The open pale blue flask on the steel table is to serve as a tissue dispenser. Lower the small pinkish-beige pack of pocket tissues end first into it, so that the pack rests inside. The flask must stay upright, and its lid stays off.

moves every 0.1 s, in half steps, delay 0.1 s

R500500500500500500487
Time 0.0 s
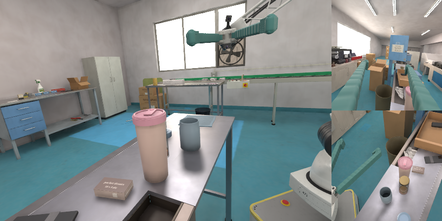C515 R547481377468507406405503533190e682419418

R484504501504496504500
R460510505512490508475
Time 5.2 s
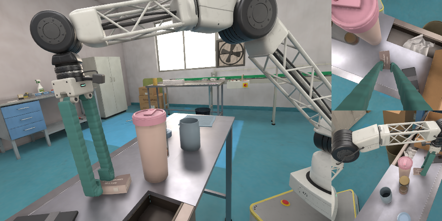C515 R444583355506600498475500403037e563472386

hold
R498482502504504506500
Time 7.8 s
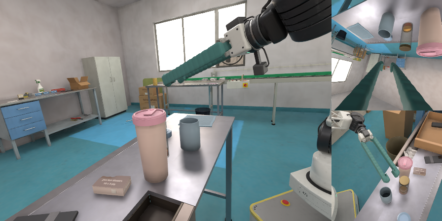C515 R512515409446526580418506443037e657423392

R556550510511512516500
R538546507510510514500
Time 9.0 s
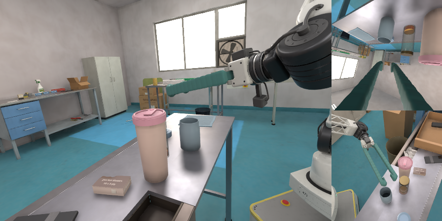C515 R505522407451526583415508448051e645426384

R379480472481490469528
R375490464479486467500
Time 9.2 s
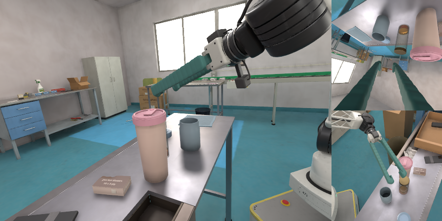C515 R489520403455542579418515445073e640428384

R377502458477482467521
R384520450473480467500
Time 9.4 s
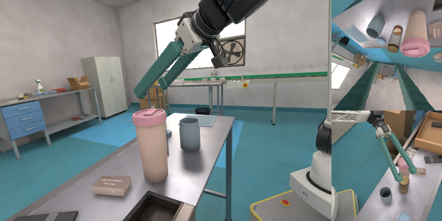C515 R480520400457552574422519441087e633430384

R392536440471478467513
R402554431471476465500
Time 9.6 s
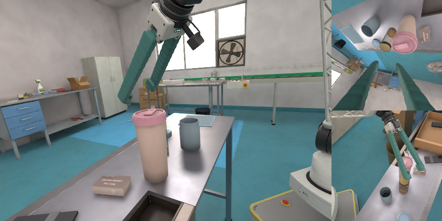C515 R468523394461565565428522434094e623434383

R412566427469476465500
R420578425467476465500
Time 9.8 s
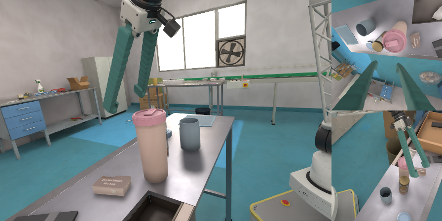C515 R459530386466577554437524426100e612439381

R430582424467474465500
R442586424467474467500
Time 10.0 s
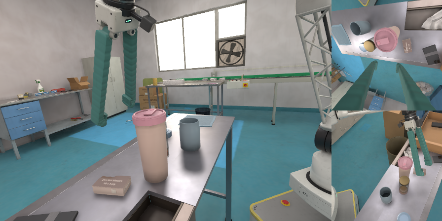C515 R450540376475589539449522417100e599445381

R452586426467476469500
R462586433467476469500
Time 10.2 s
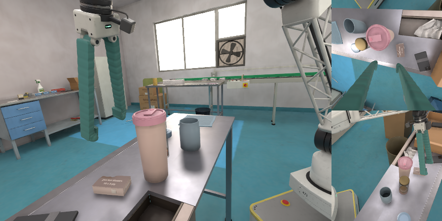C515 R445549369483595527458518411100e588453381

R468590439467476469500
R478584451469478471500
